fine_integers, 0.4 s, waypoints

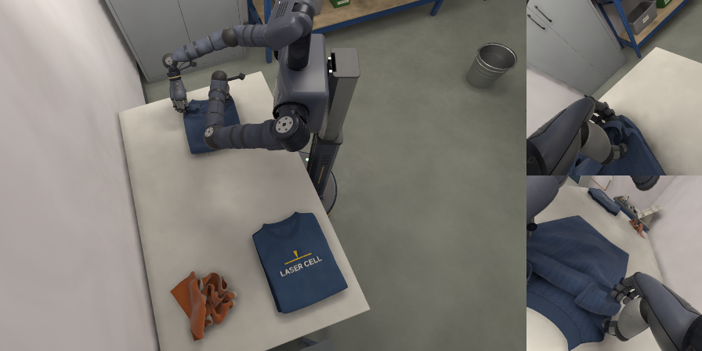R 576 -176 850, -2 7 -100, -25 96 8, 42, tips 15 19 124, 21 75 125, 4 75 125, -13 76 121, -27 78 109. L 378 -236 851, -4 14 -99, -25 96 14, 43, tips 15 -18 125, 21 -76 125, 4 -76 125, -13 -76 122, -28 -78 109. Base. Camera 113 813 2113, 5 -43 -90, -100 -3 -4
57613,-17639,84993,4000,-31036,-1184,4160,1474,1860,12434,2106,7512,12524,370,7528,12508,-1279,7590,12130,-2742,7787,10937,37850,-23567,85100,3990,-30905,-2176,4274,1485,-1806,12460,2061,-7586,12510,443,-7573,12508,-1296,-7621,12150,-2792,-7811,10948,0,0,0

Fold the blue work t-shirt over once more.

53837,-15837,86962,4534,-31174,3291,4175,1490,1887,12436,2102,7435,12521,374,7473,12505,-1276,7599,12127,-2738,7806,10936,39671,-21490,86663,4535,-31184,3299,4312,1495,-1788,12462,2064,-7565,12507,444,-7601,12510,-1293,-7631,12148,-2789,-7830,10947,0,0,1
